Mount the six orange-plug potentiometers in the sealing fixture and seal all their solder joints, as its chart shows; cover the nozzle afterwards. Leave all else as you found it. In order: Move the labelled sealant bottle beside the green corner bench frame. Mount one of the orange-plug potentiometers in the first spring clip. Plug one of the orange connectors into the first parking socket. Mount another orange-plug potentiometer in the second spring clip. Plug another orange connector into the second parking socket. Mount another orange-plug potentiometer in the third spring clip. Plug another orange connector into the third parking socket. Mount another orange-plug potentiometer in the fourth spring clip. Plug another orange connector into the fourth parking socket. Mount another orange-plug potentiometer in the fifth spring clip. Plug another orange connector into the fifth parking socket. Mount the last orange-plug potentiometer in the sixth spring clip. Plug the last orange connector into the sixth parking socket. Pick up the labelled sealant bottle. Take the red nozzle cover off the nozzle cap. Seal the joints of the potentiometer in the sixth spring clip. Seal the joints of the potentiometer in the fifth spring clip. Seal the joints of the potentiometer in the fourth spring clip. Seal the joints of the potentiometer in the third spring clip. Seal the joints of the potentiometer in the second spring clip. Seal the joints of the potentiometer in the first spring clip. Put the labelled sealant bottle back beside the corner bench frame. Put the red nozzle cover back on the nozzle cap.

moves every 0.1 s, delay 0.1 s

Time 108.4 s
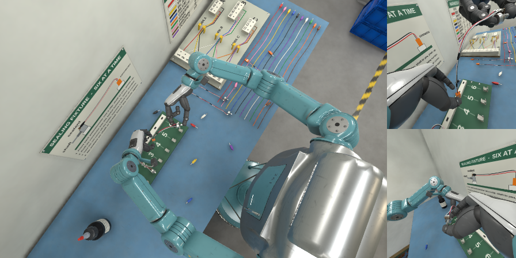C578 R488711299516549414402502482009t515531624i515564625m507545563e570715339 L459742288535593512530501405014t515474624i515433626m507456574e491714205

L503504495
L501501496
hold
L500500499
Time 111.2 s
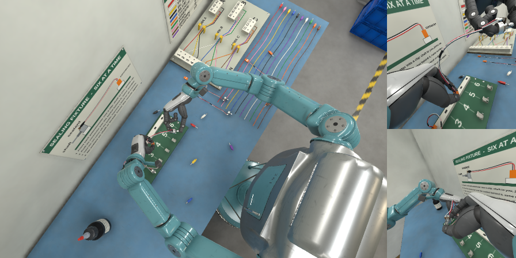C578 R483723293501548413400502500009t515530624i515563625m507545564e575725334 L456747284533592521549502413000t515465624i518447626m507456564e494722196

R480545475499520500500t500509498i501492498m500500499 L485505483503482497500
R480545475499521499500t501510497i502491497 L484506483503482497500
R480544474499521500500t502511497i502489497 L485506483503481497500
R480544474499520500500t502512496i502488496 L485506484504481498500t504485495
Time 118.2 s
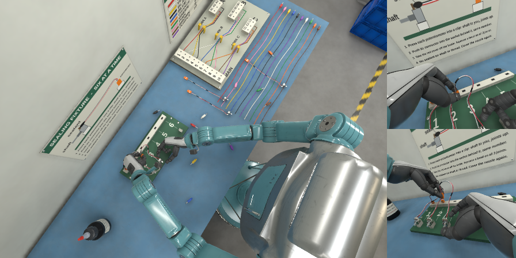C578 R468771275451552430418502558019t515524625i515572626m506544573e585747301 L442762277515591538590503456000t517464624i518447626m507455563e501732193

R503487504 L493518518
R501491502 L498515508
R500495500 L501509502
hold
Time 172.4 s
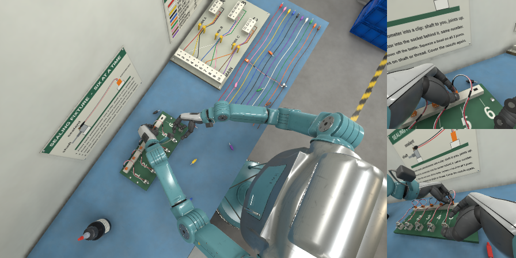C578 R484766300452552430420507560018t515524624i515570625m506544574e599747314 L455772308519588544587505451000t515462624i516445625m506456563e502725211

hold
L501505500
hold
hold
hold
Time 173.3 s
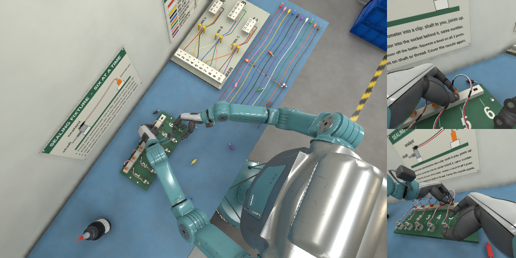C578 R484766300452552430420507560018t515524624i515570625m506544574e599747314 L455772308519588544587505451000t515463624i516445625m506456563e502725211

hold
L500501500
L500502501
L500503500
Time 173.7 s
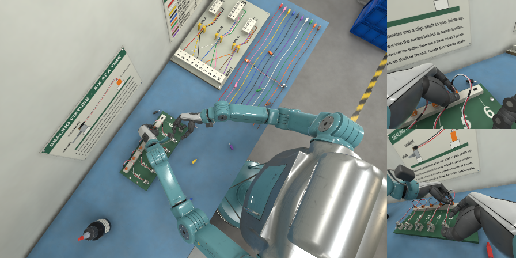C578 R484766300452552430420507560018t515524624i515570625m506544574e599747314 L455772308520588544587505451000t515463624i516445625m506456563e502725211

L500503500
L500504500
L500504500
hold
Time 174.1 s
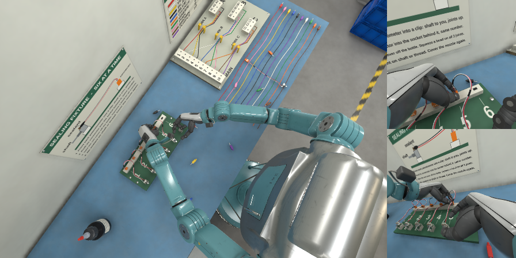C578 R484766300452552430420507560018t515524624i515570625m506544574e599747314 L455772308519588544587505451000t515463624i516445625m506456563e503725211

hold
L500504499
L500505499
L500506499
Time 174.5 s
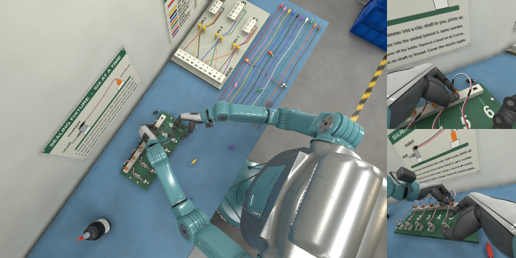C578 R484766300452552430420507560018t515524624i515570625m506544574e599747314 L455772308519588544587505451000t515463624i516445625m506456563e503725211

L500506500
L500506500
L500506500
hold
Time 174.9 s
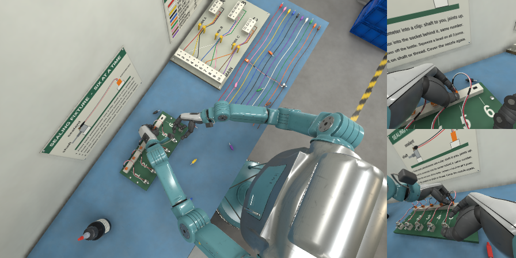C578 R484766300452552430420507560018t515524624i515570625m506544574e600747314 L455773308520588544587505451000t515463624i516445625m506456563e503725211

hold
L500502499m500499500
L500500499t501491497i501508497m500500502
L499497498t500502499i500497499m500500504
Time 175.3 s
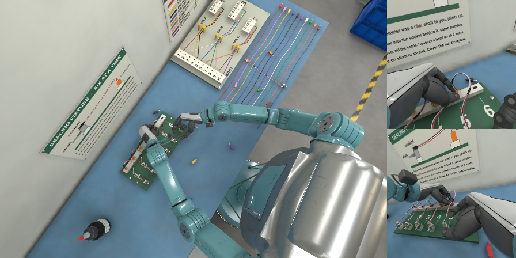C578 R484766300452552430420507560018t515524624i515570625m506544574e599747314 L455773308520588544587505451000t515463624i516445625m506455564e503726211

R501499501 L499493496t500510500i499489500m500501509
R504492506 L497481493t500511500i499489500
R508486511 L496470491t500509501i499491501e488496485
R512480517 L494459490t500503500m500500502
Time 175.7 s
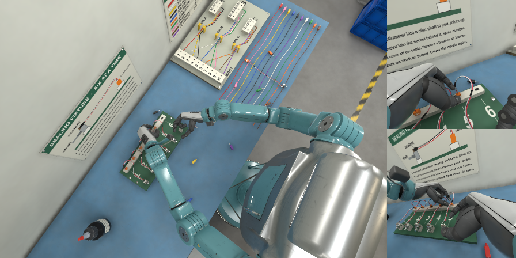C578 R486763302452552430421507560018t515524624i515570625m506544574e601746316 L454766305519588544587505451013t515473624i515434625m506456572e500725207

R515479520 L495454490i500499500m500500502
R512483517 L496461493
R508490511 L498475496
L499489498
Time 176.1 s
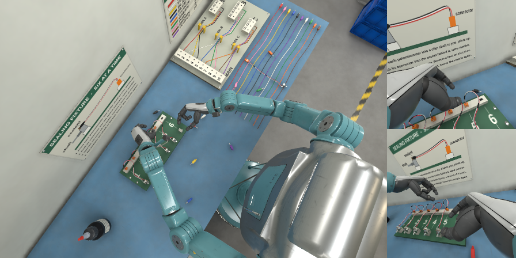C578 R491756309452552430421507560018t515524624i515570625m506544574e605744321 L453751302519588544587505451014t515473624i516433625m506456574e496722203

R501499502
L500500500
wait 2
B499499496
B498497483
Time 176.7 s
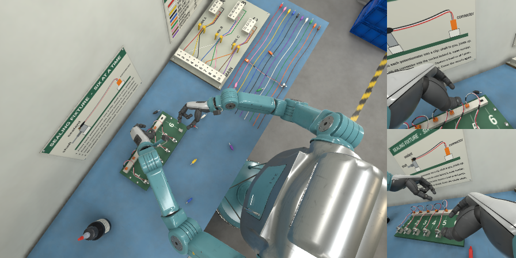C578 R491756309452552430421507560018t515524624i515570625m506544574e606744322 L453750302520588544587505451014t515473624i516433625m506456574e496722204

B496495465
B494492449
B492491440
R501500500 B491490437
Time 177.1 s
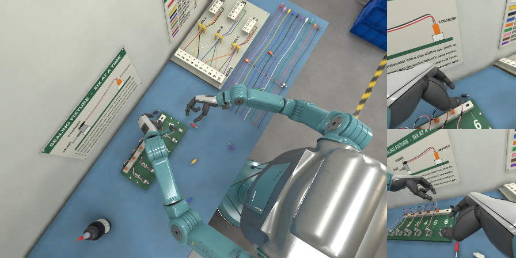C578 R505756322444552436428507569018t515524624i515570625m506544574e622744321 L466750319525588541581505441014t515473624i516433625m506456574e497722219

B492491440
B493492449
B495494463
B498497480
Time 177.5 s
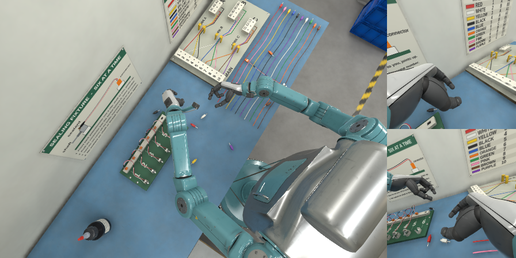C578 R527756338434552446441507580018t515524624i515570625m506544574e641744316 L488750341531588536569505428014t515473624i516433625m506456574e502722236

hold
hold
hold
hold
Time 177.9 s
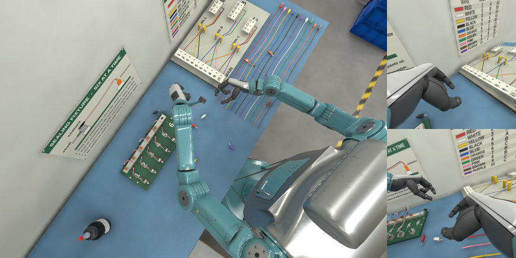C578 R530756339433552448443507582018t515524624i515570625m506544574e642744316 L491750343532588535568505427014t515473624i516433625m506456574e502722237

hold
hold
R501500500
R509501503503499497500 L502499497500502500500
R520503506506498494500 L505499493499503501500
